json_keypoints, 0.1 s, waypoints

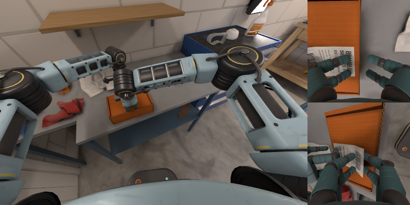R 459 80 102, 40 11 -91, -88 -24 -41, 14, tips 19 -15 131, 19 15 131, -19 15 131, -19 -15 131. L 562 108 70, -2 -1 -100, 96 26 -2, 31, tips 19 24 109, 19 -24 109, -19 -24 109, -19 23 109. Base. Head -6 52. Camera 125 -8 515, 61 -6 -79, -10 -99 0
{"right": {"points": [411.9, 66.7, 211.1, 474.3, 84.5, 108.7, 444.5, 76.3, 94.7], "thumb": [18.5, -15.0, 131.2], "index": [18.6, 15.2, 131.3], "middle": [-18.6, 15.1, 130.9], "ring": [-18.6, -15.2, 130.6]}, "left": {"points": [564.1, 109.4, 190.0, 586.9, 115.1, 69.6, 537.5, 101.6, 70.5], "thumb": [18.6, 23.8, 109.4], "index": [18.6, -23.6, 109.0], "middle": [-18.6, -23.5, 109.2], "ring": [-18.6, 23.3, 109.3]}, "base": [0.0, 0.0, 0.000], "head": [-0.105, 0.908]}

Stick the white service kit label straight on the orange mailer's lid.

{"right": {"points": [390.6, 56.8, 211.7, 453.0, 74.5, 109.2, 423.0, 66.3, 95.2], "thumb": [18.5, -14.9, 131.2], "index": [18.6, 14.8, 131.2], "middle": [-18.6, 15.6, 130.6], "ring": [-18.6, -15.0, 130.7]}, "left": {"points": [561.5, 108.3, 177.3, 591.0, 117.2, 57.4, 532.9, 100.7, 57.2], "thumb": [18.6, 23.9, 109.5], "index": [18.6, -33.1, 116.0], "middle": [-18.6, -33.8, 115.1], "ring": [-18.6, 23.6, 109.4]}, "base": [0.5, 0.0, 0.000], "head": [-0.093, 0.893]}
